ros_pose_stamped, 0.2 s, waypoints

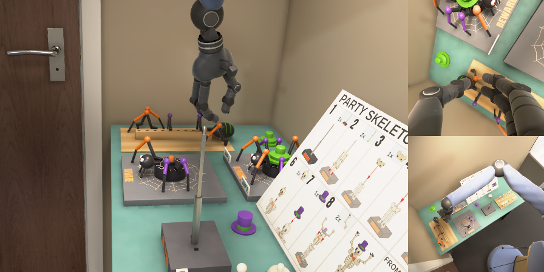R 910 -216 921, 32 0 -95, -90 31 -30, 22, tips 0 -23 176, 15 22 178, -15 21 178. Base. Camera 20 -826 1276, 75 55 -37, 61 -79 8
pose: {position: {x: 0.9096, y: -0.2165, z: 0.9205}, orientation: {x: -0.580, y: 0.799, z: -0.094, w: 0.130}}
gripper: {position: 0.0219}
thumb: {thumb_x: 0.0000, thumb_y: -0.0228, thumb_z: 0.1765}
index: {index_x: 0.0152, index_y: 0.0220, index_z: 0.1781}
middle: {middle_x: -0.0152, middle_y: 0.0212, middle_z: 0.1776}
base: {forward: 0.0000, left: 0.0000, turn_left: 0.000}

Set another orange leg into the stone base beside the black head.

pose: {position: {x: 0.9211, y: -0.2138, z: 0.9107}, orientation: {x: -0.573, y: 0.803, z: -0.098, w: 0.131}}
gripper: {position: 0.0227}
thumb: {thumb_x: 0.0000, thumb_y: -0.0228, thumb_z: 0.1767}
index: {index_x: 0.0152, index_y: 0.0219, index_z: 0.1783}
middle: {middle_x: -0.0152, middle_y: 0.0216, middle_z: 0.1778}
base: {forward: 0.0000, left: 0.0000, turn_left: 0.001}
